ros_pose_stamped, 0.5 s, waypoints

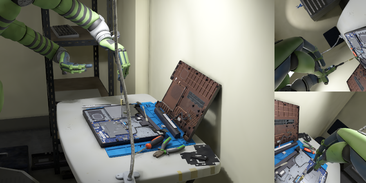R 653 -337 203, 8 -29 -95, 34 -89 30, 2, tips 15 32 147, 23 49 142, 5 50 142. L 545 -147 200, 78 -62 0, 62 78 0, 27, tips 15 -20 147, 23 -62 144, 6 -62 143. Camera 354 -1687 597, 25 92 -31, 97 -26 0
right_pose: {position: {x: 0.6529, y: -0.3371, z: 0.2029}, orientation: {x: 0.972, y: 0.179, z: 0.013, w: 0.152}}
right_gripper: {position: 0.0022}
right_thumb: {thumb_x: 0.0153, thumb_y: 0.0323, thumb_z: 0.1467}
right_index: {index_x: 0.0234, index_y: 0.0492, index_z: 0.1422}
right_middle: {middle_x: 0.0052, middle_y: 0.0499, middle_z: 0.1415}
left_pose: {position: {x: 0.5447, y: -0.1472, z: 0.2003}, orientation: {x: 0.235, y: 0.668, z: -0.231, w: 0.667}}
left_gripper: {position: 0.0273}
left_thumb: {thumb_x: 0.0146, thumb_y: -0.0199, thumb_z: 0.1468}
left_index: {index_x: 0.0235, index_y: -0.0622, index_z: 0.1440}
left_middle: {middle_x: 0.0057, middle_y: -0.0623, middle_z: 0.1435}

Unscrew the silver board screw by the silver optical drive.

right_pose: {position: {x: 0.6545, y: -0.3361, z: 0.1989}, orientation: {x: 0.973, y: -0.166, z: -0.049, w: 0.150}}
right_gripper: {position: 0.0000}
right_thumb: {thumb_x: 0.0167, thumb_y: 0.0483, thumb_z: 0.1453}
right_index: {index_x: 0.0208, index_y: 0.0386, index_z: 0.1369}
right_middle: {middle_x: 0.0052, middle_y: 0.0409, middle_z: 0.1362}
left_pose: {position: {x: 0.5445, y: -0.1475, z: 0.2003}, orientation: {x: 0.235, y: 0.667, z: -0.231, w: 0.668}}
left_gripper: {position: 0.0272}
left_thumb: {thumb_x: 0.0146, thumb_y: -0.0202, thumb_z: 0.1468}
left_index: {index_x: 0.0234, index_y: -0.0617, index_z: 0.1440}
left_middle: {middle_x: 0.0057, middle_y: -0.0624, middle_z: 0.1434}
